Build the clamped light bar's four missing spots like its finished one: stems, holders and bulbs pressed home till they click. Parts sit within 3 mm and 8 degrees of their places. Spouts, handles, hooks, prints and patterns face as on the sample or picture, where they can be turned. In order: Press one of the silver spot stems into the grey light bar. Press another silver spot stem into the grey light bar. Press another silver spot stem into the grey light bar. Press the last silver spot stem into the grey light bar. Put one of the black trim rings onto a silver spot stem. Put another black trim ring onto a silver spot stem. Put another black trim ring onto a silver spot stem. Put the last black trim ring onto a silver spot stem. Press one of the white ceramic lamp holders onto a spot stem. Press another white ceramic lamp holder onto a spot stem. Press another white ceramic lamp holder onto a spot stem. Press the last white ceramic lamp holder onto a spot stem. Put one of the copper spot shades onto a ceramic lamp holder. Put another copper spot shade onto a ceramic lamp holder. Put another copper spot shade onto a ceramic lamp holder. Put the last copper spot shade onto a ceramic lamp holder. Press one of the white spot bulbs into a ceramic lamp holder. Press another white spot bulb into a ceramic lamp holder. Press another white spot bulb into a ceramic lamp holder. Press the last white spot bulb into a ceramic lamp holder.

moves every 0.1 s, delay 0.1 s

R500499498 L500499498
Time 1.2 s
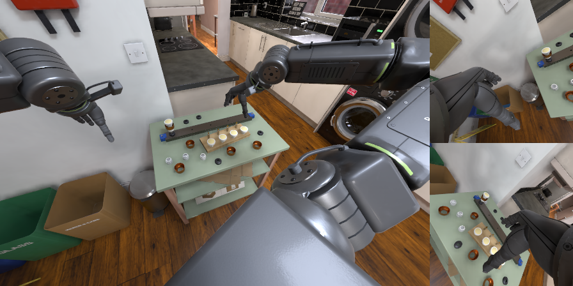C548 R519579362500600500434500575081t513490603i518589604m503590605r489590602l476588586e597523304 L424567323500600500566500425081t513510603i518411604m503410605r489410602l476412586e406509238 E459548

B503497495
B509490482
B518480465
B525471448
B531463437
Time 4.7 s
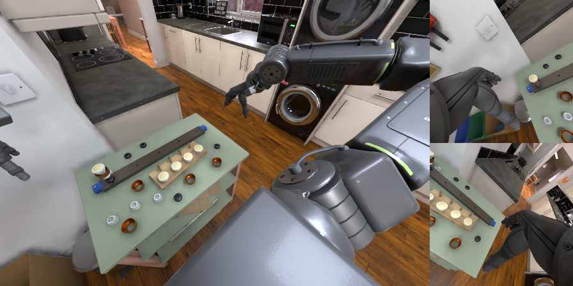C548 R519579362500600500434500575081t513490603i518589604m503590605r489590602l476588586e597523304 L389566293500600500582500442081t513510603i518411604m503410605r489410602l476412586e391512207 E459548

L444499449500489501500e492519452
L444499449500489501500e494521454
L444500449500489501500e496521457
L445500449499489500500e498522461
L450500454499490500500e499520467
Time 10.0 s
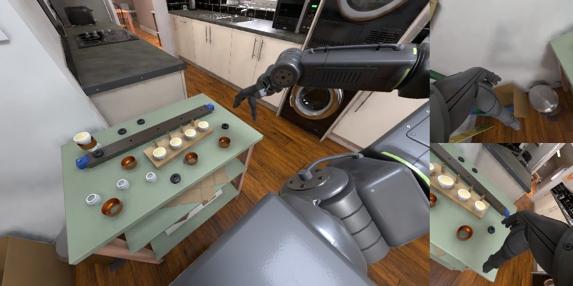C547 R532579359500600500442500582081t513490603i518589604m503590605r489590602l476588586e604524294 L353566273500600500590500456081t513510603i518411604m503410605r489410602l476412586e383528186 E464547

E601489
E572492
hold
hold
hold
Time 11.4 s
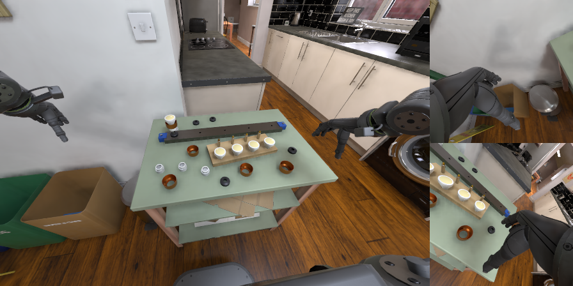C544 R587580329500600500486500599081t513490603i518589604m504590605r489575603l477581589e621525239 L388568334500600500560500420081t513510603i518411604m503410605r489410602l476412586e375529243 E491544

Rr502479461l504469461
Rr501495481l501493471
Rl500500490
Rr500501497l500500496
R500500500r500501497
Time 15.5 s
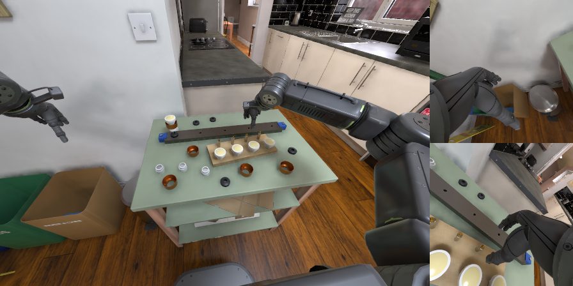C544 R536590372500600500486500599057t513503605i520571606m505575605r492534556l482532551e599551301 L388568333500600500560500420081t513510603i518411604m503410605r489410602l476412586e375528243 E491544

R501525499t500511500i500493500m500488500
R500515499t500510500i500494500m500495500
Rt500503500m500495500
Rt500504500
Rt500507499i500495499m500495499r500500499l501501499
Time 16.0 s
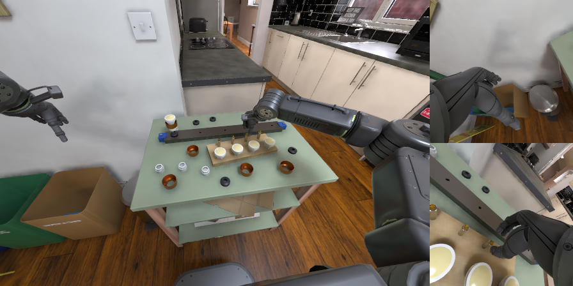C544 R536600372500600500485500599029t513518605i520559606m505561605r492534556l482532551e599555301 L388567333500600500560500420081t513510603i518411604m503410605r489410602l476412586e376528242 E491544

Rt500502500i500500499m500499500r500500499
Ri500501500r500500501
R501504499t500501500i500499500m500499500r500500501
R501511499t500507499i500496500m500497499r500500499
R501520498t500502500i500499500m500499500r500500499
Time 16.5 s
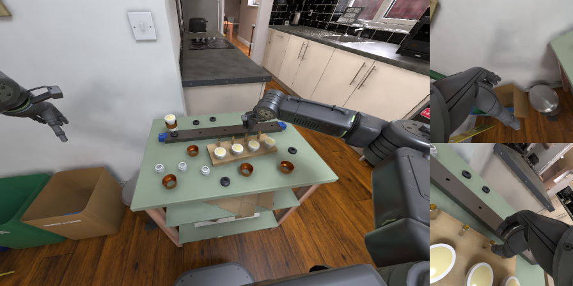C544 R536601372500600500485500599022t513522605i520557605m505557605r492534556l483533550e599555301 L388567333500600500560500420081t513510603i518411604m503410605r489410602l476412586e376528243 E491544

R501526498t500499500
R501526499r500500501
R501522499
R501515499
hold
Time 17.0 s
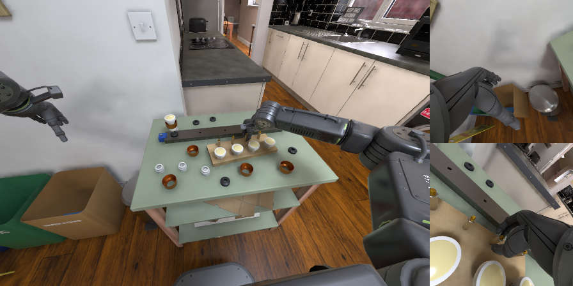C544 R537610372500600500485500599021t513522604i520556605m505556605r492534556l483533550e599559301 L388567333500600500560500420081t513510603i518411604m503410605r489410602l476412586e376528242 E491544

hold
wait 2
Rt500505500i500496500m500495500
hold
Rt500505500i500495500m500495500
Rt500504500i500495500m500495500
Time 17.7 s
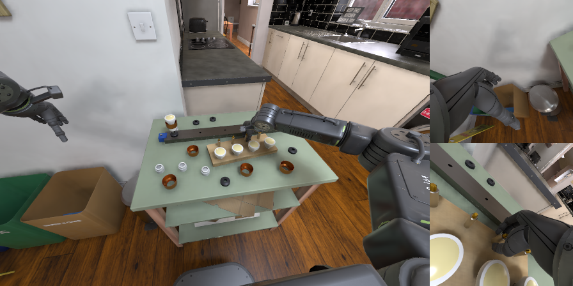C544 R537612372500600500485500599015t513526604i520554605m505553605r492534556l483533550e599560301 L388567333500600500560500420081t513510603i518411604m503410605r489410602l476412586e376528243 E491544

Rt500504500i500495500m500495500
Rt500504500i500495500m500495500
Rt500501500i500499500m500499500
Rt500507497i499497498m500498498r500500499
Rt501513496i499495498m500495497r500500497l500500498
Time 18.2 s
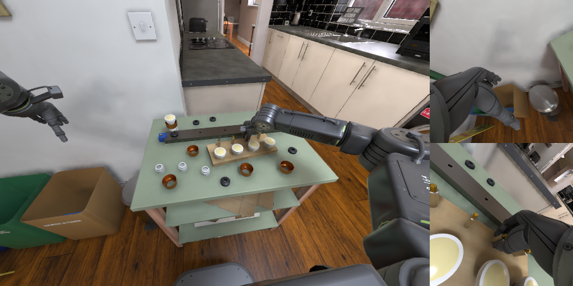C544 R537612372500600500485500599008t513528605i520549606m505548606r492534556l483533550e599560301 L388567333500600500560500420081t513510603i518411604m503410605r489410602l476412586e376528243 E491544

Rt501515495i499494498m500494497
R500496499t501513495l500500498
R500490499t501513495i498492497m499493496r500500498l500500498
R504481502r500500498
R511472507m499492497r500500498l500500498
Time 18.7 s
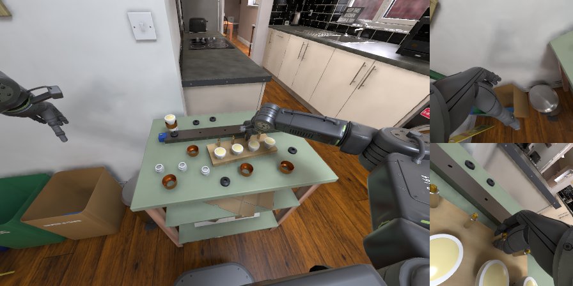C544 R536611372500600500485500599005t513531604i520549605m505548605r492534553l482533547e599559301 L388567333500600500560500420081t513510603i518411604m503410605r489410602l476412586e376528242 E491544

R523469516e504485498
R537470527m500494497r500500498l500501498
R549476536
R556484542500501500500
R560493544r500501498l500501499
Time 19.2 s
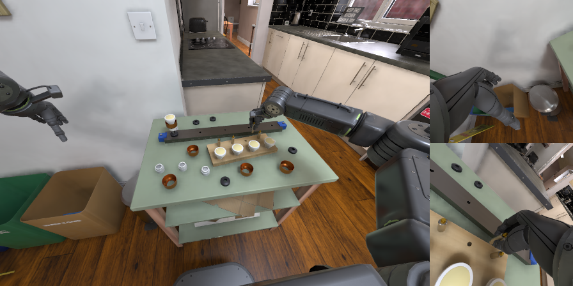C544 R546600379500600500485500599005t513531604i520549605m505547605r492533550l482534544e601554300 L388567333500600500560500420081t513510603i518411604m503410605r489410602l476412586e376528243 E491544

R560500544
R556507541
R549513535
R538518526r500501499l500500499
R526520517e486508509
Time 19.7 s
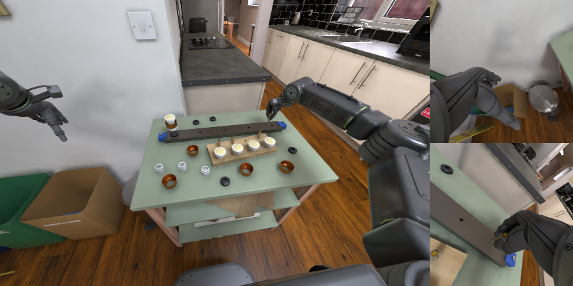C544 R569600396500600499486501599005t513531604i520549605m505547605r492534548l482535543e597556303 L388567333500600500560500420081t513510603i518411604m503410605r489410602l476412586e375528242 E491544

R514518509e490505506
R506511504
R502505501
hold
hold
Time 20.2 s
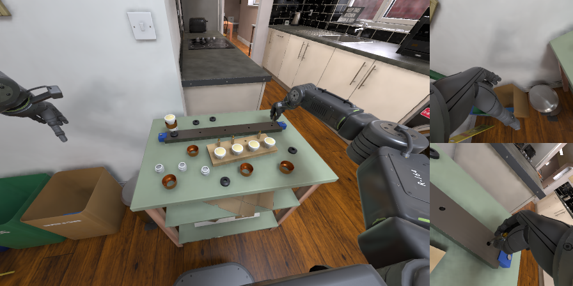C544 R576606401500600500486500599005t513531604i520549605m505547605r492535547l482535542e594558305 L388567333500600500560500420081t513510603i518411604m503410605r489410602l476412586e375528242 E491544

hold
R500500498502500501500
R501501497503500502500
R502503497504500503500
R501505497
R501506498
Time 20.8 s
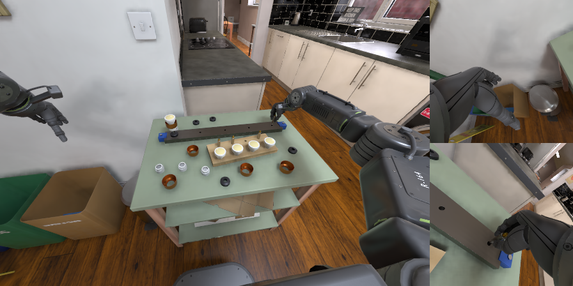C544 R576607401498600503486497599005t513531604i520549605m505547605r492535547l482535542e595559304 L388567333500600500560500420081t513510603i518411604m503410605r489410602l476412586e376528242 E491544

R500506499
R500506499
R500506499
R500507499
R500507499
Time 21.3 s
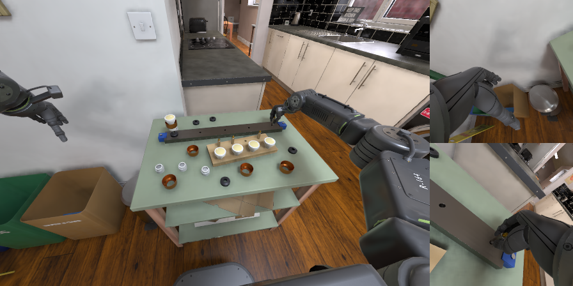C544 R577610401497600503486496599005t513531604i520549605m505547605r492535547l482535542e596560303 L388567333500600500560500420081t513510603i518411604m503410605r489410602l476412586e376528242 E491544

R500506499
R500504498
hold
hold
hold
R500504499
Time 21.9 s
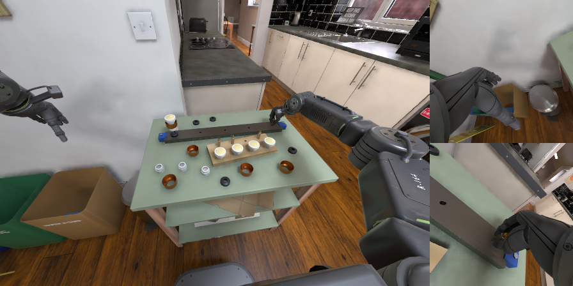C544 R576611401497600504486496599005t513531604i520549605m505547605r492535547l482535542e596561304 L388567333500600500560500420081t513510603i518411604m503410605r489410602l476412586e376528243 E491544

R500506499
R500509499
R501511499
R501512499i498492497m500495499r499501500
R500513499
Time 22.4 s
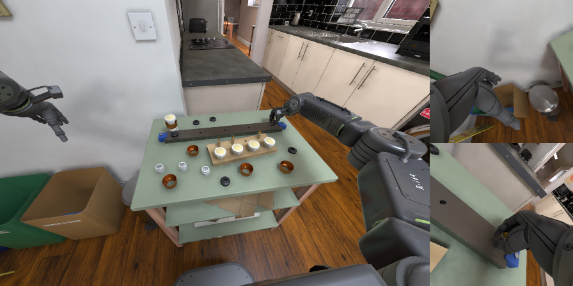C544 R577612402497600504486496599005t513531604i520549605m505547604r492535547l482535542e595562304 L388567334500600500560500420081t513510603i518411604m503410605r489410602l476412586e376528243 E491544

hold
hold
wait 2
R500503499t501506498i499495498m500498499
R500500499t500501500i500499500m500499500
R500499499t500499500i500501500m500501500
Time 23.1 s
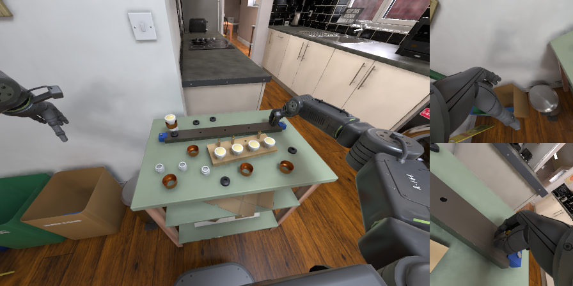C544 R577614402497600504486496599005t512531604i520549605m505547605r491536547l481535542e595563304 L388567334500600500560500420081t513510603i518411604m503410605r489410602l476412586e376528243 E491544

Rt500498500i500502500m500502500
Rt500498500i500502500m500503500
Rt500497500i500503500m500503500
Rt501491500i500507500m500510500r500498502l500499503
Rt501490500m500508500r500498503
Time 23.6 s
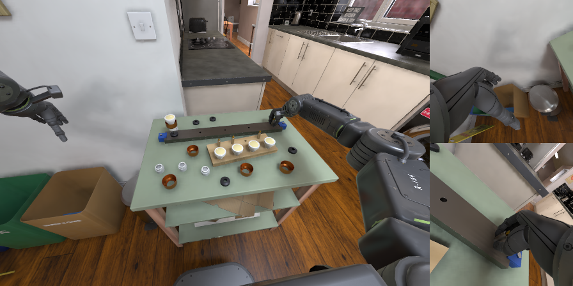C544 R576614401497600503486496599011t512528604i520552605m505550605r491536547l481535542e595562303 L388567333500600500560500420081t513510603i518411604m503410605r489410602l476412586e376528242 E491544

R501499499t501490500r500499505l501498505
Rt501493500l500500503
R501495499t501495501r500500502l500500502
R500487499t500501501r500500502l500500501
R499474498t499504500l501500501
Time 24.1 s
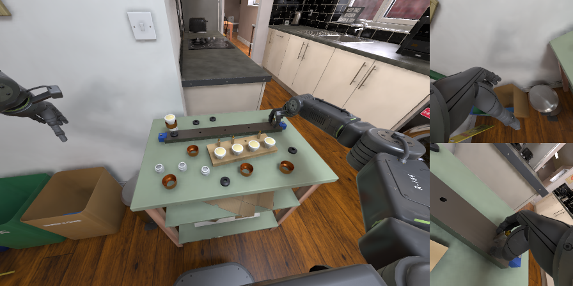C544 R577614401497600503486496599030t513516604i520558605m505558605r491534552l481534548e595562303 L388567333500600500560500420081t513510603i518411604m503410605r489410602l476412586e375528242 E491544

R498460497r500500502l501500501
R489456488t500503500
R476459474499500499500r500500501l500500501
R462470460498500499500r500500501e520483485
R454482450498500498500e520487484
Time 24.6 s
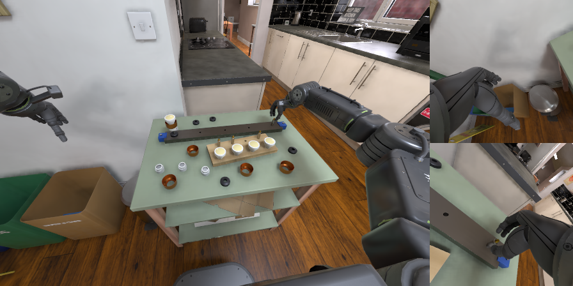C544 R574600398498600504486496599026t513520604i520558605m505558605r491534555l482534549e598557301 L388567333500600500560500420081t513510603i518411604m503410605r489410602l476412586e375528242 E491544

R453494449e516491486
R456503453498499499500
R465508463l501499500
R475513473498500500500
R485513483498500500500l500499501
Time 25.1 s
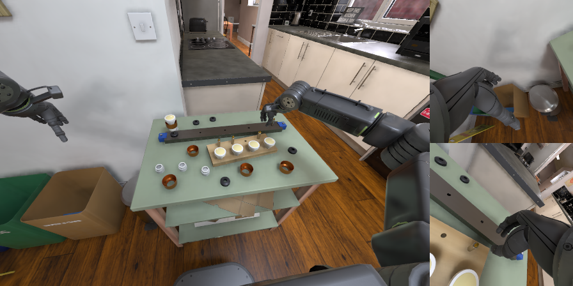C544 R556597381500600502486498599025t513520605i520558605m505558605r491534555l482533550e605554296 L388567333500600500560500420081t513510603i518411604m503410605r489410602l476412586e376528243 E491544

R492508491
hold
hold
hold
R500500499
hold
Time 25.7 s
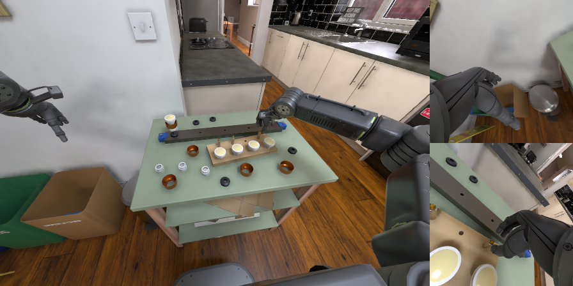C544 R552600376500600500486500599025t513520605i520558605m505558605r491534555l482532550e605555296 L388567333500600500560500420081t513510603i518411604m503410605r489410602l476412586e376528243 E491544

hold
R500507499t500503500i500499500m500499500
R500515498t500507498i500497499m500497499r500500499l501501499
R500524498t500502500i500499500m500499500r500499500l501500500
R501527499t500506498i500497499m500497499r500500499l501500499
R501525499t500499500i500501500m501500500r500500501l501500500
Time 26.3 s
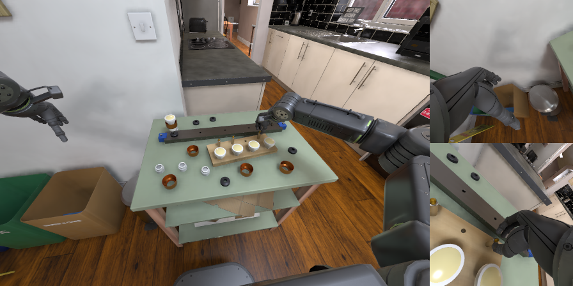C544 R552606376500600500486500599019t513524604i520556605m505556605r491534555l482533550e605556296 L388568333500600500560500420081t513510603i518411604m503410605r489410602l476412586e376528243 E491544

R501519499t500497501i500500501l500501500
R500511499i500501501m500501501l500500501
hold
hold
hold
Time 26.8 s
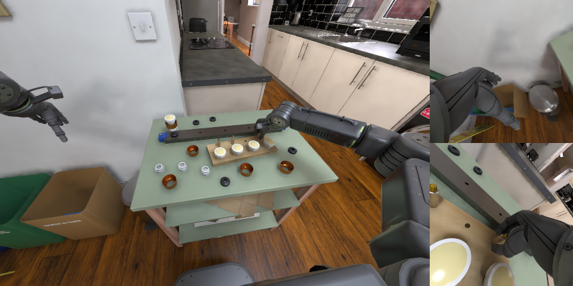C544 R552612376500600500486500599022t513522605i520556606m505556605r491534556l482533551e605559296 L388568333500600500560500420081t513510603i518411604m503410605r489410602l476412586e376528243 E491544

Rt500504500i500496500m500497500
Rt500506500i500494500m500495500
Rt500506500i500494500m500495500
Rt500506500i500494500m500495500
Rt500505500i500494500m500495500
Rt500505500i500494500m500495500
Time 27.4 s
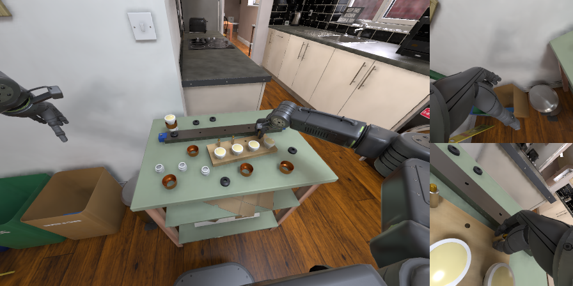C544 R552612376500600500486500599009t513528605i520549606m505550606r491534556l482533551e605559296 L388568333500600500560500420081t513510603i518411604m503410605r489410602l476412586e376528243 E491544

Rt500504499i500497499m500498499l500500499
Rt501510496i499496497m500497497r500500498l500500498
Rt502516494i498494497m500495496
Rm500493497r500500497l501500498
R500498499t501509497i499496499m500495498l501501498
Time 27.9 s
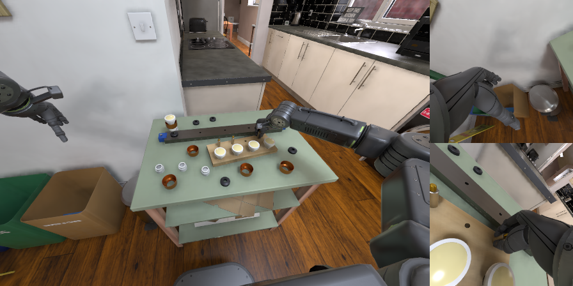C544 R552612376500600500486500599005t513531604i520547605m505550605r491534554l482533549e605559296 L388568333500600500560500420081t513510603i518411604m503410605r489410602l476412586e376528243 E491544

R500494499i499495498r500500498
R500488500r500500498l500500498
R498482505500496500500r500500498l500500498
R496478512500492500500
R492480521500486500500r500500498l500501498
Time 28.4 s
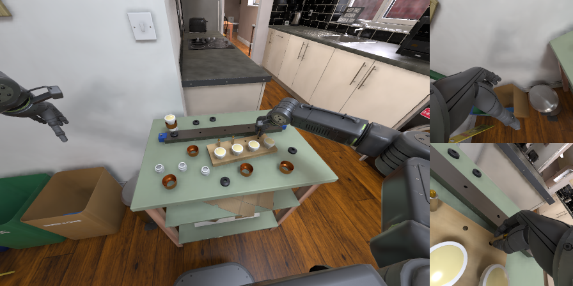C544 R552608377500600500484500599005t513530604i520547605m505550605r492534551l482533546e605558296 L388567333500600500560500420081t513510603i518411604m503410605r489410602l476412586e375528243 E491544

R489485529500482500500
R487491534501480500500
R487496535501479500500t501512496m499494497r500501498l500501498
R488500531501480500500t501513495i498494498m499493497
R490503527501483500500t501514495
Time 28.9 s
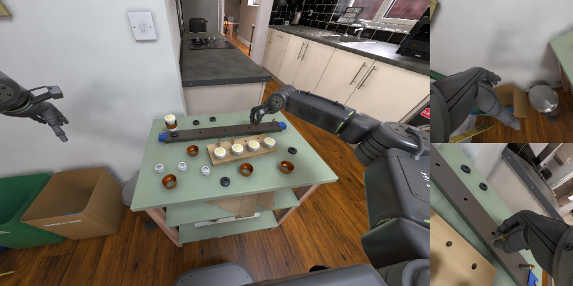C544 R548604389500600500460500592005t513531604i520547605m505549605r492534548l482535543e597558303 L388568333500600500560500420081t513510603i518411604m503410605r489410602l476412586e376528242 E491544

R492507520501487500500r500501499
R494509514501491500500i499493497
R497507508t501513495r500501499e486502508
hold
R501501500500499500500t501511496i498495498
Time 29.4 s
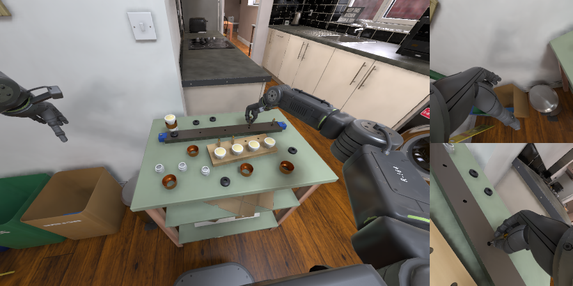C544 R545607397500600500446500584004t513531604i520547605m504550605r492536547l482535543e587560309 L388568333500600500560500420081t513510603i518411604m503410605r489410602l476412586e376528242 E491544

Rt501508498i499496499m501494498
hold
Rt501509497
R500500498501500501500
R500501497503500502500
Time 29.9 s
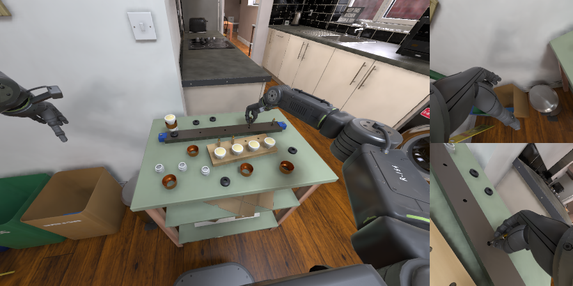C544 R545607397500600500445500584005t513530605i521547605m506550606r492536547l482535542e587560309 L388567333500600500560500420081t513510603i518411604m503410605r489410602l476412586e376528242 E491544

R500502497504500502500
R501504497
R501506498
R500507498
R500507499
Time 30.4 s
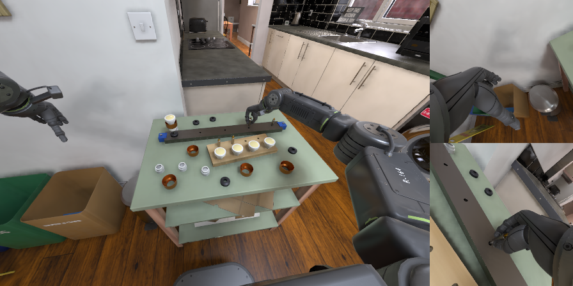C544 R545608396498600504445496584005t513530604i521547605m506550606r492536547l482535542e589561308 L388567333500600500560500420081t513510603i518411604m503410605r489410602l476412586e376528242 E491544

R500506499
R500506499
R500506499
R500506499
hold
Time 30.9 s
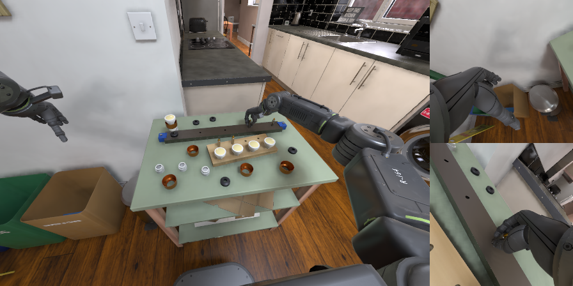C544 R545611396498600503445496584005t513530604i521547605m506550606r492536547l482535542e588562308 L388567333500600500560500420081t513510603i518411604m503410605r489410602l476412586e376528242 E491544

hold
Rt502511496m499494496
Rt502512495i498495498m499493496
R501501499t502514495m499492496
Rm500493497
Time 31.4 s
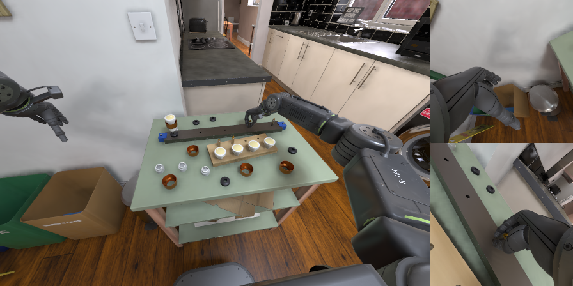C544 R545612397498600504445496584005t513531604i520547605m505549604r492536547l482535542e588563308 L388567333500600500560500420081t513510603i518411604m503410605r489410602l476412586e376528243 E491544

R501502499i499494498
R500504499
R500507498
R500509498
R501511499
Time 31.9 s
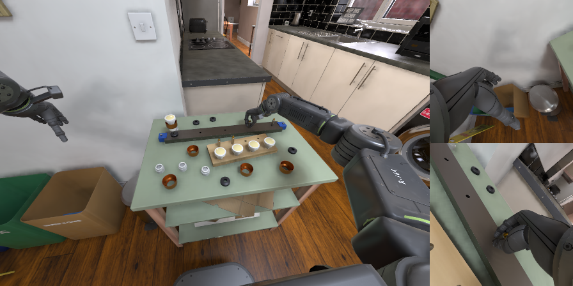C544 R545612397498600504445496584004t514531604i520546605m505549605r492536547l482535542e588563308 L388567334500600500560500420081t513510603i518411604m503410605r489410602l476412586e376528243 E491544

R501512499
R501510499
R501508499t499513496i499497499
hold
hold
R501503500t499506498i499499500m500496499
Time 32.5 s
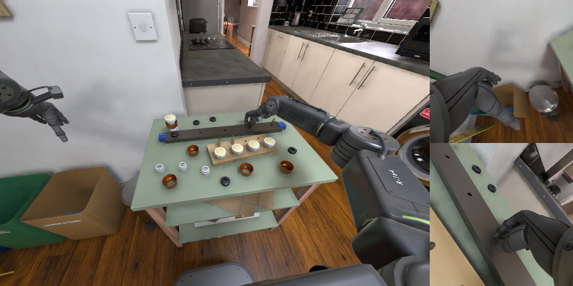C544 R545614397498600504445496584002t515532604i520544605m505550605r492536547l482535542e588564309 L388568334500600500560500420081t513510603i518411604m503410605r489410602l476412586e376528243 E491544

R501500500t500501500i500499500m500499500
R501499500t500499500i500501500m500501500
Rt500498500i500502500m500501500
Rt500498500i500503500m500502500
Rt499498500i500503500m500503500
Rt498491500i501511500m500508500r500499502l500499501
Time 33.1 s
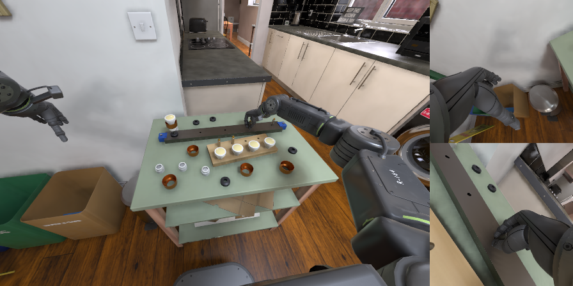C544 R544614396498600503445496584007t516530604i520547605m505552605r492536547l482535542e588564308 L388567334500600500560500420081t513510603i518411604m503410605r489410602l476412586e376528243 E491544

Rt497489500i501513500m500506500r500499505l500498504
Rt496489499i500509500m500503500r500499504l500499503
Rt496492499i499503500l501499505
R501496498t497495500r500500502
R501488498t500501500l501500503
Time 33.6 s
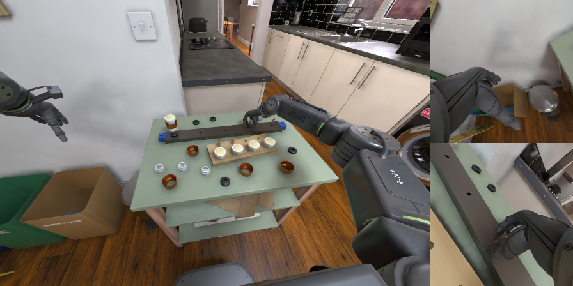C544 R545614396498600503445496584028t512518604i520559605m505558605r492534551l482533546e588564308 L388567333500600500560500420081t513510603i518411604m503410605r489410602l476412586e376528242 E491544

R500477499t501504501r500500502
R500466499r500500502l500500501
R494460492
R485460480r500500502e510478497
R475467468499500500500e514480492
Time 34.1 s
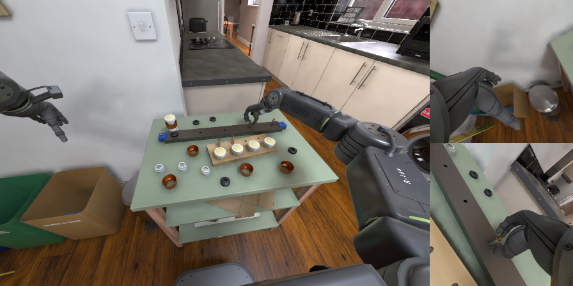C544 R544605396498600504445496584025t512520604i520559605m505558605r492534554l482533550e589560308 L388567333500600500560500420081t513510603i518411604m503410605r489410602l476412586e376528242 E491544

R467476459498500499500r500499501
R463487453
R460495451498500499500
R462501453
R466505458498499500500
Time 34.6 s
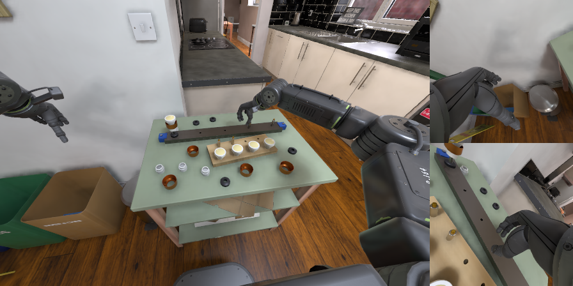C544 R532597381500600502446498584025t512520605i520559605m505558605r492533555l482533550e595555304 L388568333500600500560500420081t513510603i518411604m503410605r489410602l476412586e376528243 E491544

R473509467
R481512476
R489512485499500500500
hold
hold
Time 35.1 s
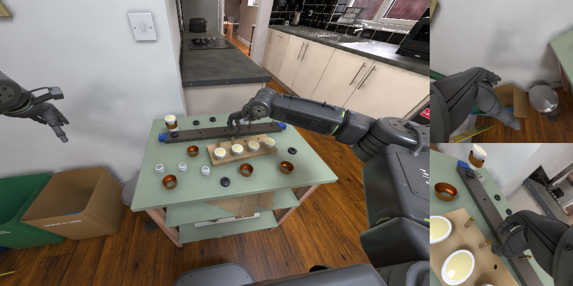C544 R521600368500600501445499584025t512520605i520559605m505558605r492533555l482533550e595556304 L388568333500600500560500420081t513510603i518411604m503410605r489410602l476412586e376528243 E491544

hold
hold
R500507499t500502500i500498500m500499500
R500515499t501504499i500499500
R500524499t501509498i500497499m500497499r500501498l500500499e498508501
